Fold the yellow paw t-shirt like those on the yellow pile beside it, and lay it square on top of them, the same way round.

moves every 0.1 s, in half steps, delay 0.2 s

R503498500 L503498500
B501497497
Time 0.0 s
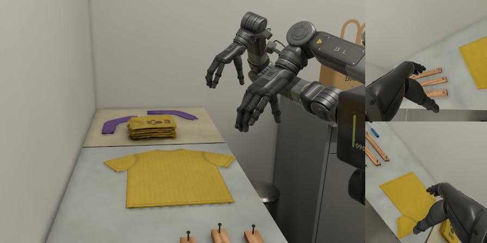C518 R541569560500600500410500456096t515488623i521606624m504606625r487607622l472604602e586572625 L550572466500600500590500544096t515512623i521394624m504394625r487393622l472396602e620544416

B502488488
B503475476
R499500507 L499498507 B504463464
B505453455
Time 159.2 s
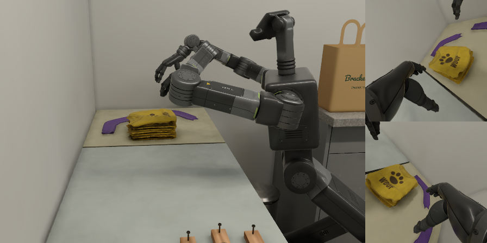C518 R486594696491600498408491463096t515489623i522605624m503606625r487606622l473602604e582580713 L497595619490600498594509468096t515511623i521395624m504394626r487393622l472397603e504568538

hold
hold
hold
hold
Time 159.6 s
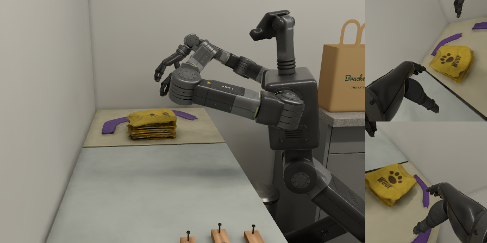C518 R486594697491600499407491464096t515488623i522606624m503607625r487607622l473602604e582580713 L497594619491600499594508468096t515512623i521396625m504393625r487393621l472396602e504567537

hold
L501498499
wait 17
Rl499502499
hold
hold
hold
hold
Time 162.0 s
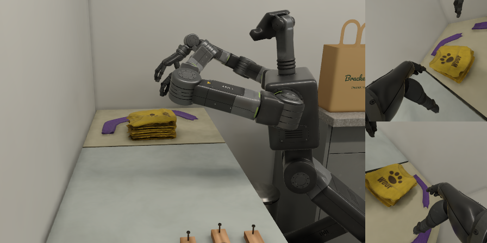C518 R486594696491600499407491463096t515488623i522606624m503607625r487607622l472603603e582580713 L497594619491600499594508468096t515512623i521396625m504393625r487393621l472396602e504567537

hold
hold
hold
hold
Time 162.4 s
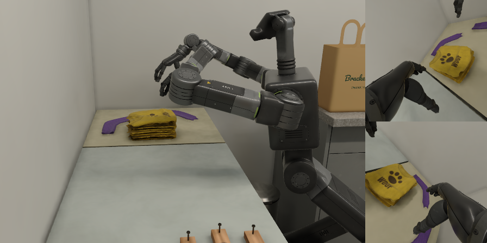C518 R486594696491600499407491463096t515488623i522606624m503607625r487607622l472604602e582580713 L497594619491600499594508468096t515512623i521396625m504393625r487393621l472396602e504567537

hold
hold
hold
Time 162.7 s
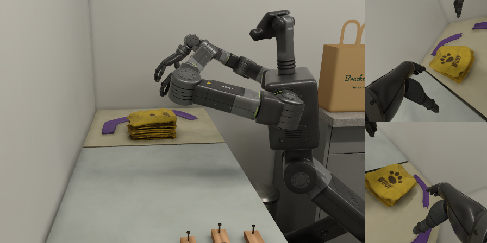C518 R486594696491600499407491463096t515488623i522606624m503607625r487607622l472604602e582580713 L497594619491600499594508468096t515512623i521396625m504393625r487393621l472396602e504567537

hold
hold
hold
hold
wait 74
done
